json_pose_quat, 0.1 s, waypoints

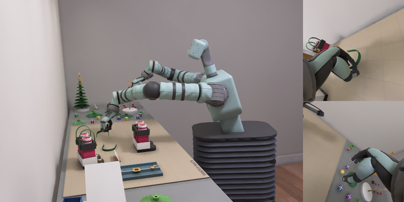R 567 -178 194, 8 3 -100, 100 0 8, 53, tips 12 7 104, 18 72 105, 3 73 105. L 694 168 42, 0 0 -100, -51 -86 0, 0, tips 14 -32 90, 16 -42 91, 6 -37 58. Base. Camera 312 1755 539, 8 -98 -20, -100 -7 -3
{"right": {"position": [0.567, -0.178, 0.194], "rotation": [0.020, 0.707, 0.705, 0.040], "gripper": 0.053, "thumb": [0.012, 0.007, 0.104], "index": [0.018, 0.072, 0.105], "middle": [0.003, 0.073, 0.105]}, "left": {"position": [0.694, 0.168, 0.042], "rotation": [0.001, 0.964, -0.266, 0.001], "gripper": 0.000, "thumb": [0.014, -0.032, 0.090], "index": [0.016, -0.042, 0.091], "middle": [0.006, -0.037, 0.058]}, "base": [0.000, 0.000, 0.000]}

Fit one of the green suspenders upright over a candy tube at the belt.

{"right": {"position": [0.567, -0.179, 0.194], "rotation": [0.019, 0.711, 0.702, 0.040], "gripper": 0.054, "thumb": [0.013, 0.007, 0.104]}, "left": {"position": [0.693, 0.168, 0.050], "rotation": [0.000, 0.963, -0.270, -0.004], "thumb": [0.015, -0.036, 0.088], "index": [0.017, -0.036, 0.088], "middle": [0.005, -0.037, 0.056]}}
